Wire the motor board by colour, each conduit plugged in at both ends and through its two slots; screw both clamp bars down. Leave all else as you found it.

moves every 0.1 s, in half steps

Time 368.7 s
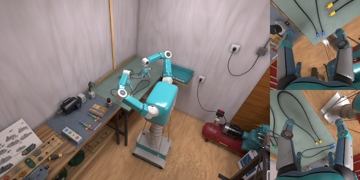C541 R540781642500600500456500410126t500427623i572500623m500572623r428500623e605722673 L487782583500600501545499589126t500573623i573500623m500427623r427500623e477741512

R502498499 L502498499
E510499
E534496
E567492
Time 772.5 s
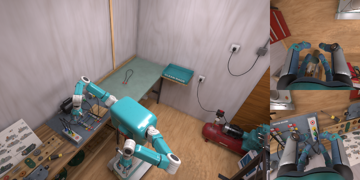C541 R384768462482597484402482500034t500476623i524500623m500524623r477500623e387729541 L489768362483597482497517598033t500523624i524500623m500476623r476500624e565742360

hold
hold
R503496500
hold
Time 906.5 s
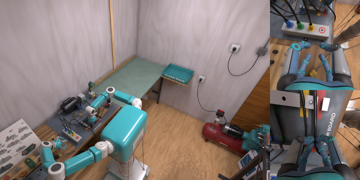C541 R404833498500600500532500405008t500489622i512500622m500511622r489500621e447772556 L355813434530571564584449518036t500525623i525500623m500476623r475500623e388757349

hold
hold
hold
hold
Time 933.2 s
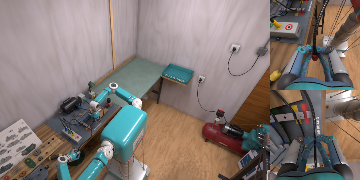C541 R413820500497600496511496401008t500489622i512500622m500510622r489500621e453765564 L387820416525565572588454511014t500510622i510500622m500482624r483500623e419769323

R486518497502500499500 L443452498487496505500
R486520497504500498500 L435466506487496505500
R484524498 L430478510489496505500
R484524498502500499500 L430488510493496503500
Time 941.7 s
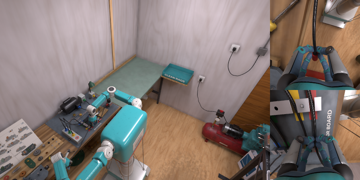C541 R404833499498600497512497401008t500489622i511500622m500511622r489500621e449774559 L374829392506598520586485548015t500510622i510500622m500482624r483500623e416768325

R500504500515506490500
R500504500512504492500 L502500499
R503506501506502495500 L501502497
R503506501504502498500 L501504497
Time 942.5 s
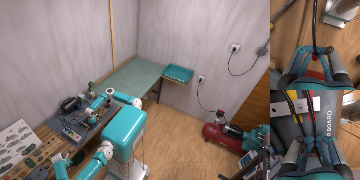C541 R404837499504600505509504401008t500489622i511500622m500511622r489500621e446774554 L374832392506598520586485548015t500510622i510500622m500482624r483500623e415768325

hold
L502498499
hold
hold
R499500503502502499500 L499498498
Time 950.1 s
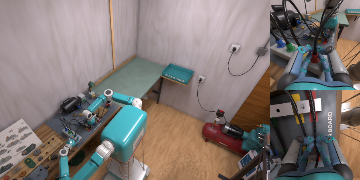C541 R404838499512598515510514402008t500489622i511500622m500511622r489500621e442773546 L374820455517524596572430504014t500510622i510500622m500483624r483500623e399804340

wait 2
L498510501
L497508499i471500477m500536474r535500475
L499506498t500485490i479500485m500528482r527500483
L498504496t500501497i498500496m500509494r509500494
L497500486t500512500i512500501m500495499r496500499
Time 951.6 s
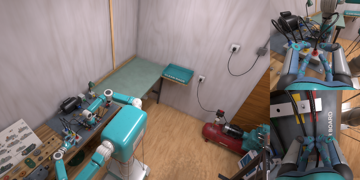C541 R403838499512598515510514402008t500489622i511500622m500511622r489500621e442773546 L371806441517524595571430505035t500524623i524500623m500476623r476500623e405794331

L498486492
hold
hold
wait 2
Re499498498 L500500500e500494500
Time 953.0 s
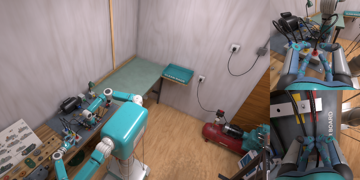C541 R403838499512598515510514402008t500489622i512500622m500511622r489500621e443767544 L371806440517524596571430505034t500524623i524500623m500477623r476500623e407789332

Re503486492 Le507486505
R500500500e503486492 Le507486505
Re503486492 L502498499e507486505
Re503488492 Le505486506
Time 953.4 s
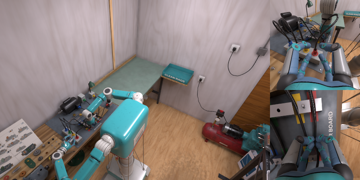C541 R403838499512598515510514402008t500489622i511500622m500511622r489500621e443764542 L371806440517524596571430505034t500524623i524500623m500477623r476500623e408786334

Re501488493 Le505488504
R501498502e502490495 L500496500e505490504
Re503494496 Le504492503
L500496500
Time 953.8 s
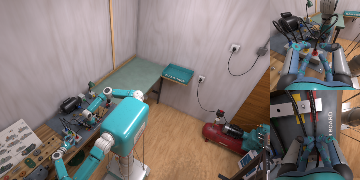C541 R403838499512598515510514402008t500489622i511500622m500511622r489500621e444761541 L371806440517524595571430505034t500524623i524500623m500477623r476500623e409783335

hold
hold
hold
hold
L528498488498500523500t500498500i498500500m500502500r502500500
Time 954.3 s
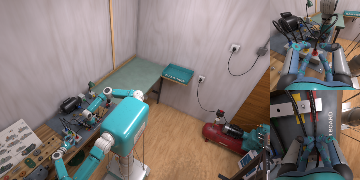C541 R403838499512598515510514402008t500489622i511500622m500511622r489500621e444761541 L371806440517524595571430505034t500524623i524500623m500477623r476500623e409783335

L553500477499502546500t500498499i496500499m500504499r504500499
L563502479500504556500t500490496i485500494m500515494r515500494
L558504491501504558500t500498499i497500499m500503499r503500499
L551508508501504558500t500490496i486500494m500513494r514500494
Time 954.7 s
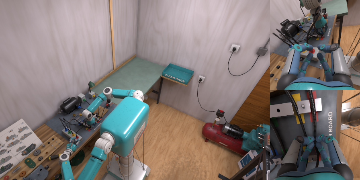C541 R404838499512598515510514402008t500489622i511500622m500511622r489500621e444761541 L382807437510530595591458504022t500519621i517500621m500484621r484500621e420781327

L548508520501504558500t500502502i505500503m500494503r494500503
L543508527501504558500t500497500i495500499m500505499r505500499
L537510533500504556500t500505503i508500504m500492504r492500504
L524510535499504546500
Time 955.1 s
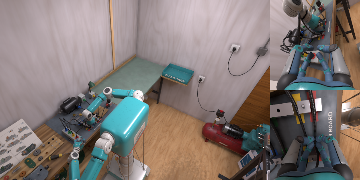C541 R404838499512598515510514402008t500489622i511500622m500511622r489500621e444761541 L392810442497531595600507501017t500517621i514500621m500486621r486500621e423781326

L512506532499504537500e455478514
L507504532499502532500e468500516
L505506540499502534500e507564528
L500510554499502538500e532612544
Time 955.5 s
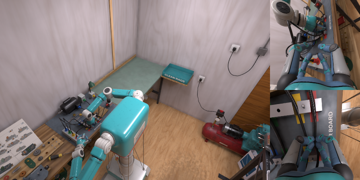C541 R403838499512598515510514402008t500489622i511500622m500511622r489500621e444761541 L394812449492530595596529499026t500520623i520500623m500480623r481500623e418785330

L493512557500502536500e526608556
L492512556500502527500e511582557
L493512553499500516500e503562555
L493512548e498548553
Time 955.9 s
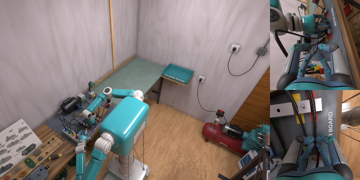C541 R403838499512598515510514402008t500489622i511500622m500511622r489500621e444761541 L393815463486527595586551498027t500520623i520500623m500480623r480500623e422805342

L494512546498500501500
L495510543
L496506531
L498502514
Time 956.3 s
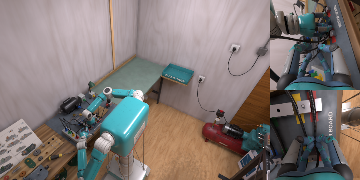C541 R403838499512598515510514402008t500489622i511500622m500511622r489500621e444761541 L392817472486528595585552497027t500520623i520500623m500480623r480500623e420812352

hold
hold
L501500502
L498502514
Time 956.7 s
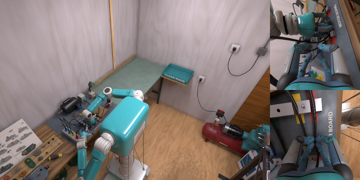C541 R403838499512598515510514402008t500489622i511500622m500511622r489500621e444761541 L392818472486528595586552497027t500520623i520500623m500480623r480500623e421812353

L498506526
L499508532
L499508532
L498506530
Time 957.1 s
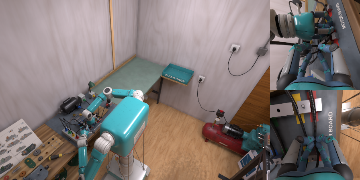C541 R404838499512598515510514402008t500489622i511500622m500511622r489500621e444761541 L391819478486528595585552497027t500520623i520500623m500480623r480500623e420816359

L498506526
L497504517
L499500507
L501498502
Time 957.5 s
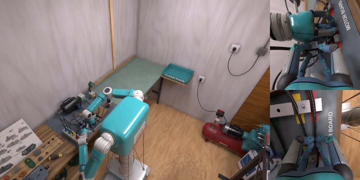C541 R403838499512598515510514402008t500489622i511500622m500511622r489500621e444761541 L390821483486528595585552497027t500520623i520500623m500480623r480500623e419818363

hold
hold
L501498502
L501500506
L500500509
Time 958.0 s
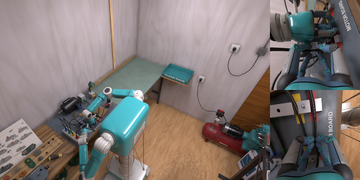C541 R403838499512598515510514402008t500489622i511500622m500511622r489500621e444761541 L390821484486528595586552497027t500520623i520500623m500480623r480500623e419818364

L498500510
L498502510
L499502512
hold
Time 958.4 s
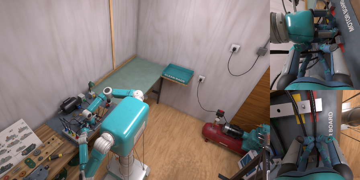C541 R403838500512598515510514401008t500489622i511500622m500511622r489500621e444761541 L390822486486528595586552497027t500520623i519500623m500480623r480500623e419819366

R500498500 L500498504
hold
Li502500501
R500498500500500500500 L502498499
Li503500501
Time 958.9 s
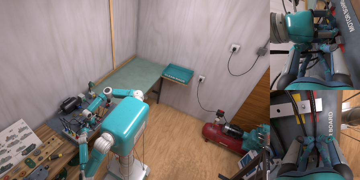C541 R403838500512598514510513401008t500489622i511500622m500511622r489500621e444761542 L390822486486528595586552497027t500520623i519500623m500480623r480500623e419819367

hold
Li503500501
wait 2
Lt500496500i497500501m500504500r505500500
L501496502i496500500
Lt500496500m500504500
Lt500496500i495500500m500505500r505500500
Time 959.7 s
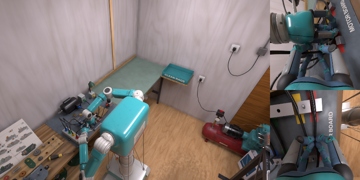C541 R403838500512598515510513401008t500489622i511500622m500511622r489500621e444761542 L390822486486528595586552497020t500517623i516500623m500483623r484500623e419819367

Lt500496500i496500500m500505500r504500500
Lt500499500i499500500m500501500r502500500
Lt500496498i493500497m500507497r507500497
Lt500491496i488500494m500512494r513500493
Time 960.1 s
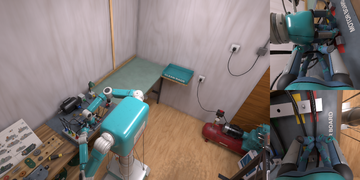C541 R403838500512598515510514401008t500489622i511500622m500511622r489500621e444761541 L390822486486528595585552497014t500514623i513500623m500487623r487500623e419819367

Lt500489495i485500492m500514492r516500491
hold
Lm500511494
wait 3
R503498501498500501500 L503502492
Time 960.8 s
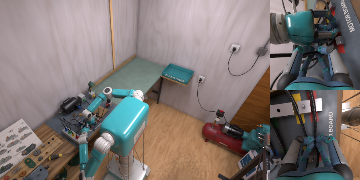C541 R403838500512598515510513401008t500489622i511500622m500511622r489500621e444761541 L390822486486528595585552497008t500512622i510500621m500490621r488500623e419819367

R503498501497500504500 L506506486
R502498499497500504500 L506510486
R502498499496500502500 L505512488
R500498500495500503500 L505514488
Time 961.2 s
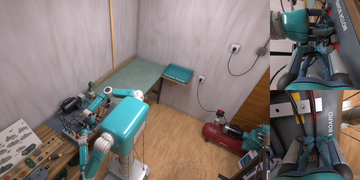C541 R404838500510599513510512401008t500489622i511500622m500511622r489500621e444761543 L391824483486528595585552497008t500512622i510500621m500490621r488500622e420818364

R502498499496498505500 L503514489497500499500
R502498499497498504500 L504514491
R502498499497500504500 L503512492
L502508495
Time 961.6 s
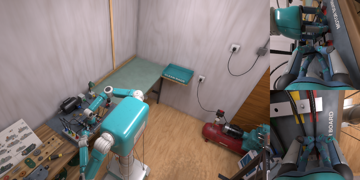C541 R404838499508599510511509401008t500489622i511500622m500511622r489500621e445761545 L391827481486529595586552497008t500512622i510500621m500490621r488500622e420817361

R500498500498500501500 L504504498
hold
L502498499
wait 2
R502496499497500504500 L501500502496500500500
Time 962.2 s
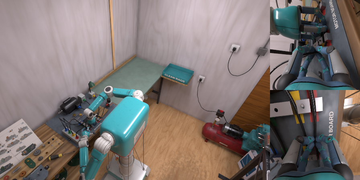C541 R404838499507599509511509401008t500489622i511500622m500511622r489500621e445761546 L391828481486529595586552497008t500512622i510500621m500490621r488500622e421817361

R502496499494498505500 L499502503490498498500
R502496499492498506500 L497504504487498497500
R502496499492500506500 L496504502487498497500
R502496499492500506500t500507497i490500495m500489494r510500495 L498504501487498497500
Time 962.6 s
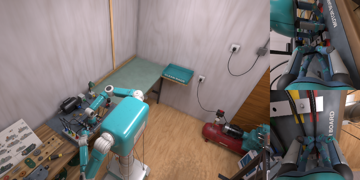C541 R404838499504600505512505401008t500489622i511500622m500511622r489500621e447762549 L391829481486536592586550494008t500512622i510500621m500490621r488500622e421818363

R502498499492498506500t500504499i495500498m500493497r506500498 L498504501489498497500
R503498501492498506500t500503499i496500499m500495498r504500499 L498502501490498498500
R502496499494500505500i496500498 L498502501491498500500
R501496502495500503500m500494497r505500498 L500500500495498498500
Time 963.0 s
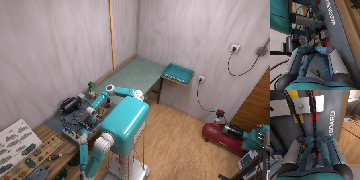C541 R404838499499600499512499401008t500489623i512500622m500511623r488500622e449762553 L390831481485544588587548491008t500512622i510500621m500490621r488500622e420819366

L500500500497498499500
Ri496500498r504500498
Rm500495498
hold
Ri497500499
L501498502497500499500
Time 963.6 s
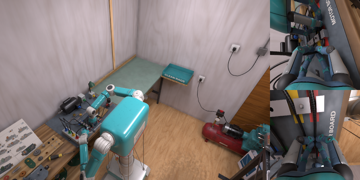C541 R404838499499600498513498401008t500489623i512500622m500511623r488500622e449763553 L389831481484545588587548491008t500512622i510500621m500490621r488500622e420819366

L497500504495500498500
L494500505495498498500
L495498507493498499500
L495498507493498499500
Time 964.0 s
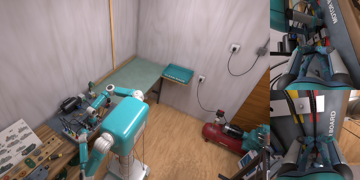C541 R404838499499600498513498401008t500489623i512500622m500511623r488500622e449763553 L388832482484549585588546490008t500512622i510500621m500490621r489500622e418819369

L496498506497498499500
Ri496500498 L497498504503498501500
Rt500504498i495500498m500494497r505500498 L502496499506500504500
Ri494500497m500493496r506500497 L503494496509500504500r514500492
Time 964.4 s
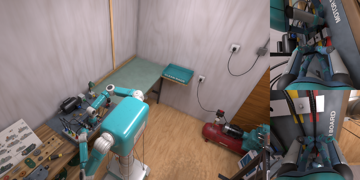C541 R404838499499600498513498401008t500489623i512500622m500511623r488500622e449763553 L388832483483549586588546491008t500512622i510500621m500490621r489500622e419820370

Rt500505498i493500497m500492496r507500497 L503494496511500503500t500495497i493500497m500506497r509500495
Rt500506497i492500496m500491495r508500496 L504496498508500503500t500501499i501500500m500498500r501500498
Rm500490495 L504498498t500506501i507500502m500493503r495500501
Rm500491495 Lt500506501i508500502m500492503r494500501
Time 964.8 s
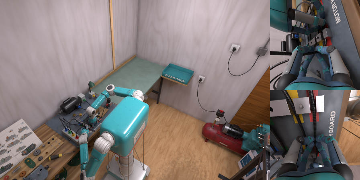C541 R404838499499600498513498401008t500489623i511500622m500511623r489500622e449763553 L388831483482544588587548494011t500513622i511500622m500489621r487500622e420820368

Lt500507501i508500502m500492502r493500501
Rt500503498i496500498m500494497r505500498 Lt500505501i504500501m500494501
Rt500503499i497500499m500495498r503500499 Lt500504501i501500500r498500500
hold
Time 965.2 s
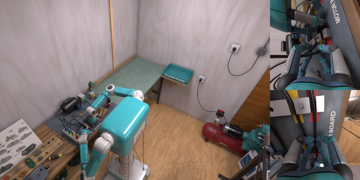C541 R404838499499600498513498401008t500489623i512500622m500511623r489500622e449763553 L388831483482544588587548494025t500518623i518500623m500480624r481500623e421820368

Lt500501500i498500499m500502499r502500499
Rr504500499 Lt500498499i495500498m500506498r505500498
Ri496500498 L504496494t500499499i497500499m500504498r503500499
Rr504500498 L505494484t500501500i502500500m500501499r499500500
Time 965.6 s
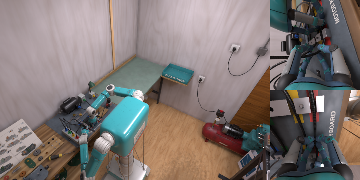C541 R404838499499600498513498401008t500489623i512500622m500511623r489500623e449763553 L389831482482544588587548494023t500519622i515500622m500482623r484500622e421820367

Ri497500499 L506492477i505500501m500498500r495500501
R502498499t500502499i498500499m500496498r503500499 L507490474t500502501i506500501m500497501
Rm500497498r502500499 L507488470m500498501
Ri499500500m500497499r501500500 L507488465m500498500
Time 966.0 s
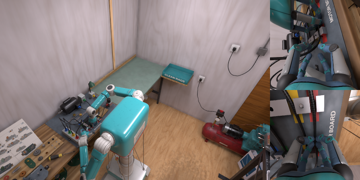C541 R404838499498600498513498401008t500489623i512500622m500511623r488500622e449763553 L390829476482544588587548494028t500521623i520500623m500479624r480500623e422818361

Rt500501500m500498499 L508488462
L508490467m500500499
L502492479m500501500
R500498500 L499496489m500501500
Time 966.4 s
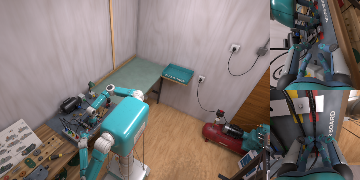C541 R404838499498600498513498401008t500489623i512500623m500511623r488500623e449763553 L391828470482544588588548494029t500521623i521500623m500479623r480500623e424815355

L498498496501502502500
Lr498500501
L498498501500500500500
hold
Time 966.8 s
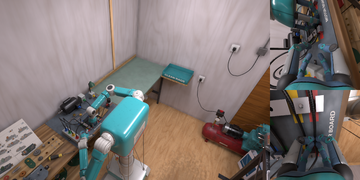C541 R404838499498600498513498401008t500489623i512500623m500511623r488500623e449763553 L391828470482543588587548494028t500521623i521500623m500479623r480500623e424815354

hold
Ri499500500 L508494498
Rt500499499i501500500m500500499r499500500 L516492496e517506498
R500494500t500496500i503500500m500503500r497500500 L519490493
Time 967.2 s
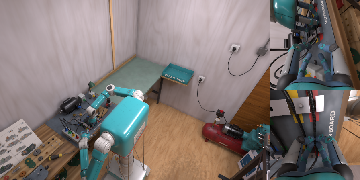C541 R404838499499600498513498401008t500489623i512500623m500511623r488500623e449763553 L393827469482543588587548494028t500521623i521500623m500479623r479500624e425815354

R500490500501498502500t500495500i505500501m500506500r495500501 L521486489
R499484498503494501500t500495500i505500501r495500501 L519484484r501500500
R501482497502494499500t500503501i497500501m500496501r503500501 L519484479
R500480496502494499500i495500500m500496500 L519484477
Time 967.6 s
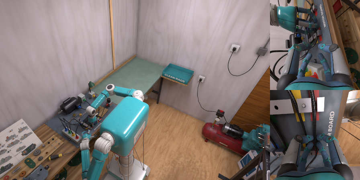C541 R404835499499600499516499401016t500485623i515500623m500514623r485500623e449761553 L397824466482543588587548494028t500521623i521500623m500479623r479500624e429814351

R497482495502496499500t500505500m500495500 L519484475
R495488491m500495498r503500499 L519482475
R495494489500498500500t500508496i490500495m500489495r509500496 L518482477
R498498492t500512494i484500492m500483491r514500492 L511488486
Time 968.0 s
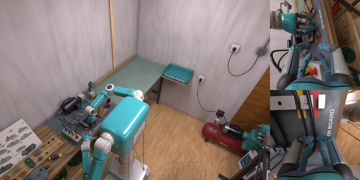C541 R403833498499600500519500402011t500488624i513500624m500512624r488500624e448760552 L401821460482543588587548494028t500521623i521500623m500479623r480500624e432811345

R499498494t500513493i482500490m500481490r517500491
R499498494
R499500494m500482490
R499502494
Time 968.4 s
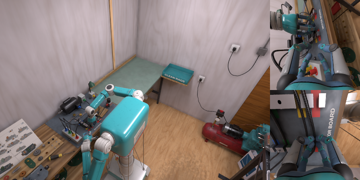C541 R403834498499600500519500402009t500489624i512500624m500512624r489500623e448760551 L401821460482543588587548494028t500521623i521500623m500479623r480500624e432811345

R501506493
R501508493
R501508493
R500510491r515500491
